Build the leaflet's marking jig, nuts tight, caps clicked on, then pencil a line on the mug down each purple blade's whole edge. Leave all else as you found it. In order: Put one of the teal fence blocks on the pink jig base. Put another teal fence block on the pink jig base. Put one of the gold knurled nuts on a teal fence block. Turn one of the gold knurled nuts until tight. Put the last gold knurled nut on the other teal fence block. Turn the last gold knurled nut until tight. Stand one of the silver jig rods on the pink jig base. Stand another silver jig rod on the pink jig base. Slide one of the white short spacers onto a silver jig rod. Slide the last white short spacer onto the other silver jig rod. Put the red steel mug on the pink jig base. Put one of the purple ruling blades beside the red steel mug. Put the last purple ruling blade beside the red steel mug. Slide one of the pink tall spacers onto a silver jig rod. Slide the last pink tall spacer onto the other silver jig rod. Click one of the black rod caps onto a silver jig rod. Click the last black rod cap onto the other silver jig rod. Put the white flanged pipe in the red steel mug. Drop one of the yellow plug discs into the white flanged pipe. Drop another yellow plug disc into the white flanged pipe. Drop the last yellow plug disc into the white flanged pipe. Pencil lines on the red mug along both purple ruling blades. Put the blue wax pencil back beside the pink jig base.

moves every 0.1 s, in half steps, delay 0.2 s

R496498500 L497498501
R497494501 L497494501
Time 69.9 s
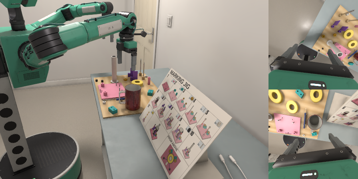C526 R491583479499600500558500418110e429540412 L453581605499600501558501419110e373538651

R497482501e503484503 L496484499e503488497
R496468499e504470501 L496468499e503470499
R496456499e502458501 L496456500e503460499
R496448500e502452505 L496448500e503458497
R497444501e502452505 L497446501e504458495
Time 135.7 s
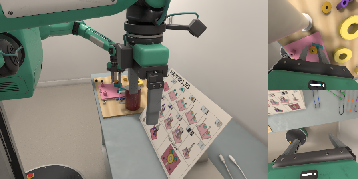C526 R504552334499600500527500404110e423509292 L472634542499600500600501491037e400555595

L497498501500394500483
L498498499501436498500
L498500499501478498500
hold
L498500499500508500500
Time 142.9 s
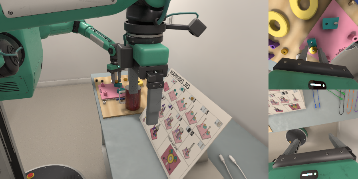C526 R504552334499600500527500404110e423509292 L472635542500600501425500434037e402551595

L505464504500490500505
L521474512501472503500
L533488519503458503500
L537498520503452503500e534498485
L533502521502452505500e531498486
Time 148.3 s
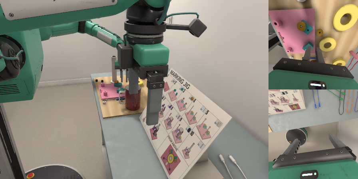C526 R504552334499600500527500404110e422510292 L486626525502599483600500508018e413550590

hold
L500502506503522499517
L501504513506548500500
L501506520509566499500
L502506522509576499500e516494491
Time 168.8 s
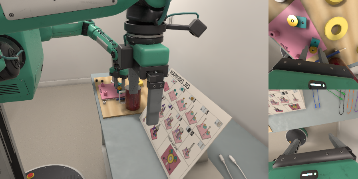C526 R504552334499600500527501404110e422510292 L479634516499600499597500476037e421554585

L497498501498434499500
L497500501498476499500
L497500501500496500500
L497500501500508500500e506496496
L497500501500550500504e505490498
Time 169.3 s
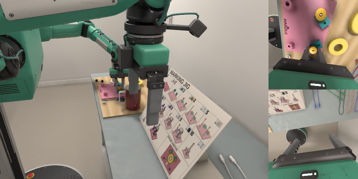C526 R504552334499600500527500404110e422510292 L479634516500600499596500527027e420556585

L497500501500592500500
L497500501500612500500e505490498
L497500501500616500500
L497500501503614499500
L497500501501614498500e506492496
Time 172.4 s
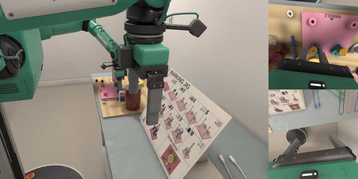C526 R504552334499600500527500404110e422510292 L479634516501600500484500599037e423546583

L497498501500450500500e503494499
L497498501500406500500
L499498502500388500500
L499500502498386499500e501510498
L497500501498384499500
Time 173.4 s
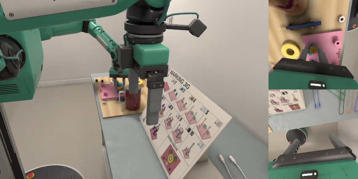C526 R504552334499600500527500404110e422510292 L479634516500600501401501483037e423548583

L497500501500384500500
L497500501500384500500e503508497
L497498501498384499500
L497498501498384499500
L497500501498386499500e500506500
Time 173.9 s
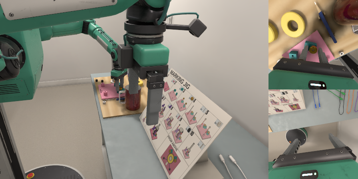C526 R504551334499600500527500404110e422509292 L479634516500600501470501404037e422551584

L497498501498386499500
L497498501500384500500
L497500501500384500500e497514501
L497500501498384499500
L497498501498384499500e497506501
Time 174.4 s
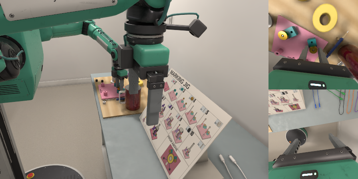C526 R504552334499600500527500404110e422510292 L479634516499600500572501431037e421553584

L497498501498386499500
L500498500500394500483
L497500501500432500500
hold
hold
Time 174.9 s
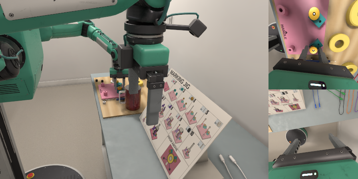C526 R504552334499600500527500404110e422510292 L479634516500600499597501526027e420556585

L497498501500508500500
L497498501500548500500e505490498
L497498501500592500504
L497498501500612500500e505488498
L497498501500616500500
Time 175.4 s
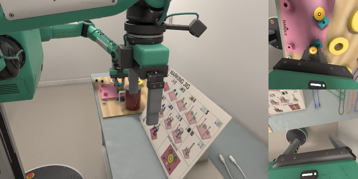C526 R504552334499600500527500404110e422510292 L479634516500600499600500505027e421555585

L497498501500614500500
L497498501501614498500e506492496
L497498501501616498500
L497498501500616500500e508486495
L497498501502614501500
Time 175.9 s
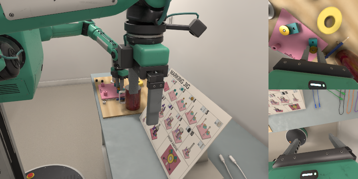C526 R504552334499600500527500404110e422510292 L479634516500600500550500413027e421552584

L497498501502614501500
L498498499500616500500e506492496
L498498499501614498500
L498498499501614498500
L498498499500616500500e506492496
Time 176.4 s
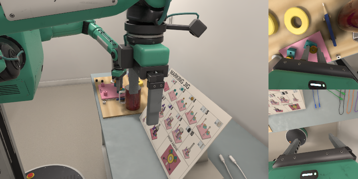C526 R504551334499600500527500404110e422510292 L479634516499600501446500416027e422550584

L498498499502616501500
L498498499501614498500e504492500
L498498499501614498500
L498498499500614500500e503492497
L498498499500616500500
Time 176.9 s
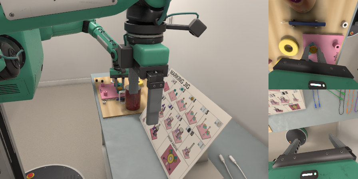C526 R504552334499600500527500404110e422510292 L479634517500600501400500509027e423548583

L496498499500616500500e503494497
L498498499500614500500
L498498499500606500500e503494497
L498498499500566500500
L498498499501524498500
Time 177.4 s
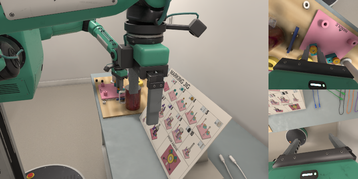C526 R504552334499600500527500404110e422510292 L479634516500600500462500592027e423545583

hold
hold
L498498499498498499510
hold
hold
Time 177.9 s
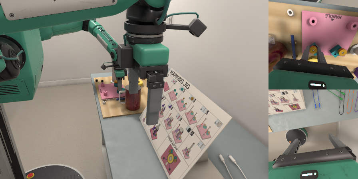C526 R504552334499600500527500404110e422510292 L479634516501600500481500598027e423545583

hold
L497500503500492500500
L497500503500450500500
L497498501500406500500e503502499
L497498501500388500500
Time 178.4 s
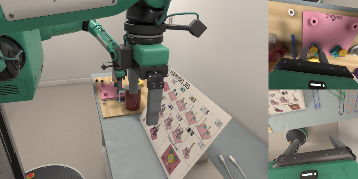C526 R504552334499600500527500404110e422510292 L479634516501600500474501596037e423546583

L497498501500386500500
L497500503498386499500e500510500
L499500502498384499500
L499498502498384499500e503506499
L497498501500384500500
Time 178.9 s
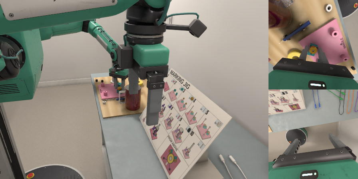C526 R504552334499600500527500404110e422510292 L479634516501600501403501524037e423548584

L496498500500384500500
L497498501498384499500e500506500
L497500501498386499500
L497498501498386499500
L497500501497384501500e500508500
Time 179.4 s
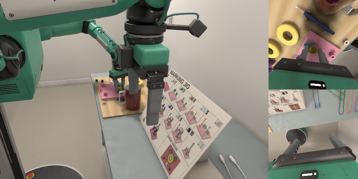C526 R504551334499600500527500404110e422510292 L479634516500600501435501424037e422550584

L497500501499384502500
L497498501500384500500
L497496501498384499500e498512499
L497500501498386499500
L497500501500386500500e501510498
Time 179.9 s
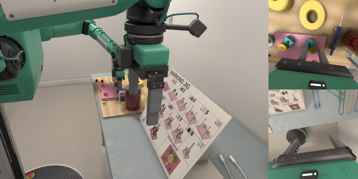C526 R504552334499600500527500404110e422510292 L479634516499600500539501408037e421552584

L497500501500384500500
L497498501498384499500e497506501
L497498501498384499500
L499498502500392500483
L497498501500434500500
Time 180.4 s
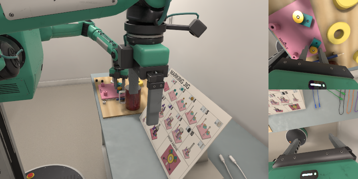C526 R504552334499600500527501404110e422510292 L479634516499600499600501493037e420555585

L497500501500478500500
hold
L497498501501508498500
L497498501501548498500e506492496
L497498501500592500504
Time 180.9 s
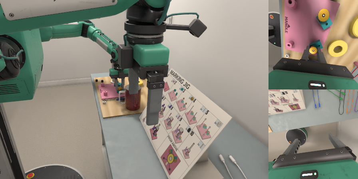C526 R504552334499600500527500404110e422510292 L479634516500600499595501532027e420556585

L497498501500612500500e505488498
L497498501500614500500
L497498501500614500500
L497498501500616500500e508488495
L497498501503616499500
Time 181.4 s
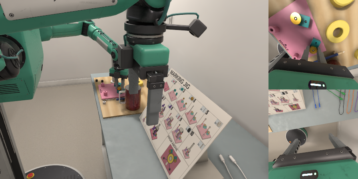C526 R504552334499600500527500404110e422510292 L479634516499600499584500446027e421554585

L497498501503614499500
L497498501500614500500e506492496
L497498501500616500500
L497498501502616501500e505488498
L497498501502614501500
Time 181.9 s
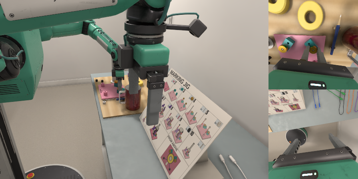C526 R504552334499600500527500404110e422510292 L479634516500600500490500400027e422551584

L497498501503614499500
L497498501501614498500e506488496
L497498501500614500500
L497498501503616499500
L497498501503616499500e503496499
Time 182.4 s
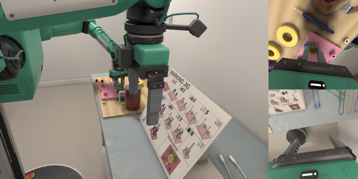C526 R504551334499600500527500404110e422510292 L479634516500600500407500463027e423548583

L497498501500614500500
L497498501500614500500e503490497
L497498501500616500500
L497498501501616498500
Re503498503 L497498501501606498500e503492497
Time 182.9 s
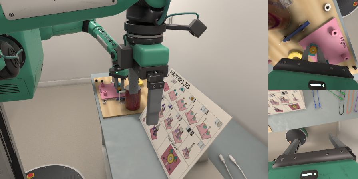C526 R504551334499600500527500404110e422510292 L479634516501600500425500566027e423546583

L498498499500566500500
hold
L498498499500504500500
hold
hold
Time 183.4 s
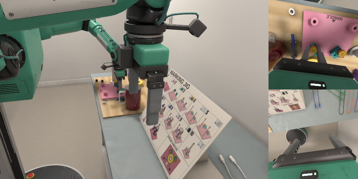C526 R504552334499600500527500404110e422510292 L479634516501600500477501597027e423545583

L497498501500498500510
hold
hold
hold
L497500501500492500500
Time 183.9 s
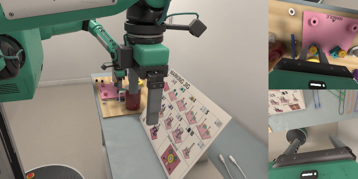C526 R504552334499600500527500404110e422510292 L479634516501600500477501597037e423545583

L499500502500452500500
L499498502500408500500
L497498501500388500500e499508502
L497500501500384500500
L497500501498384499500e502506501
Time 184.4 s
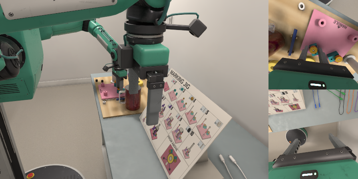C526 R504552334499600500527500404110e422509292 L480634516500600500436500577037e423547583

L497498501498384499500
L497496501500386500500
L497498501500386500500e503504499
L497500501500384500500
L497500501500384500500
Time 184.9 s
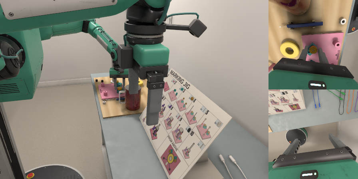C526 R504552334499600500527500404110e422510292 L479634516500600501403500477037e423548584

L497500501498384499500e500506500
L497498501498384499500
L497498501500386500500
L497500501500386500500
L497498501498384499500e497510501
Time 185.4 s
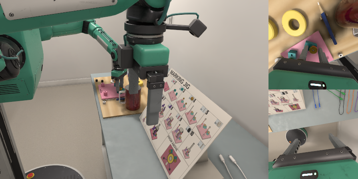C526 R504552334499600500527500404110e422510292 L479634516500600501477501403037e422551584

L497498501498384499500
L497498501498384499500e497508501
L497500501498384499500
L497498501500386500500e497510501
L497500501500386500500
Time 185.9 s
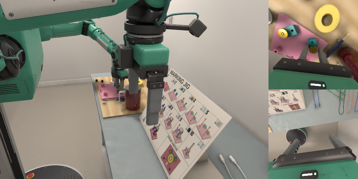C526 R504552334499600500527500404110e422510292 L479634516499600500576500436037e421554585

L499498502498384499500e497508501
L497500501498392499483
L497498501500434500500
L497498501500478500500
hold
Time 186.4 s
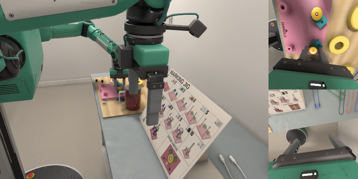C526 R504552334499600500527500404110e422510292 L479634516500600499595500532027e420556585

L497498501500508500500
L497498501500548500500e506494496
L497498501500592500500
L497498501500612500500e508488495
L497498501500614500500
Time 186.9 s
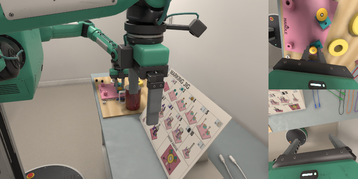C526 R504551334499600500527500404110e422510292 L479634516500600499599500511027e420555585

L497498501500614500500
L497498501501614498500e506492496
L497498501501616498500
L497498501500616500500e508486495
L497498501502614501500
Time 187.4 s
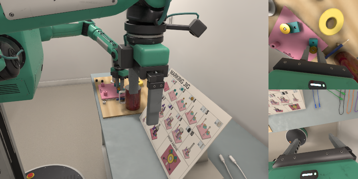C526 R504551334499600500527500404110e422510292 L479634516499600500556500417027e421553584

L497498501503614499500
L497498501501614498500e507494494
L497498501502614501500
L497498501502616501500e508488495
L497498501501616498500
